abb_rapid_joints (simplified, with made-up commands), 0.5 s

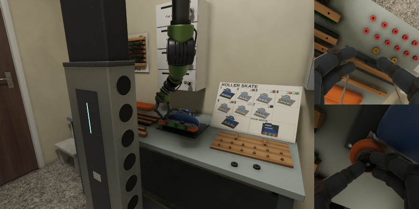R joints -33 -2 75 41 -78 77, 322 21 86, 0 0 -100, 57 -82 0, 7, tips 0 -11 142, 12 13 146, -12 14 145. L joints 52 -16 121 -35 -84 -121, 219 500 278, 0 0 -100, -40 92 0, 28, tips 0 23 146, 12 -22 146, -12 -22 146. Torso joints 824. Base. Camera -499 -523 426, 79 56 -26, 58 -82 -3
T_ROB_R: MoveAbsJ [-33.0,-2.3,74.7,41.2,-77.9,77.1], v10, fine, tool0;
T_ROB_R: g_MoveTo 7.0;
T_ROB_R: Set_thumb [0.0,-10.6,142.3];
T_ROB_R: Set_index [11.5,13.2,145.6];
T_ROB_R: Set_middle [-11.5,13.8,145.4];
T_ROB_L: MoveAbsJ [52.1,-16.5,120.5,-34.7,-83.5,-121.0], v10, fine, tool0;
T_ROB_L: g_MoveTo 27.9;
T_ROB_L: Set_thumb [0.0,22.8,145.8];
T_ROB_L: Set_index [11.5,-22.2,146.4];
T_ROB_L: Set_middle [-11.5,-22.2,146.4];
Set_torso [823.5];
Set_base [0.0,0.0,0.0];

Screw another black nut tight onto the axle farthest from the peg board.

T_ROB_R: MoveAbsJ [-40.4,-11.6,83.2,24.3,-36.4,142.8], v150, fine, tool0;
T_ROB_R: g_MoveTo 0.0;
T_ROB_R: Set_thumb [0.0,8.6,132.2];
T_ROB_R: Set_index [11.5,-3.9,137.7];
T_ROB_R: Set_middle [-11.5,-3.6,137.7];
T_ROB_L: MoveAbsJ [52.1,-16.5,120.7,-34.6,-83.6,-121.1], v10, fine, tool0;
T_ROB_L: g_MoveTo 28.2;
T_ROB_L: Set_thumb [0.0,22.7,145.8];
T_ROB_L: Set_index [11.5,-22.7,146.7];
T_ROB_L: Set_middle [-11.5,-22.1,146.4];
Set_base [0.1,0.0,0.0];
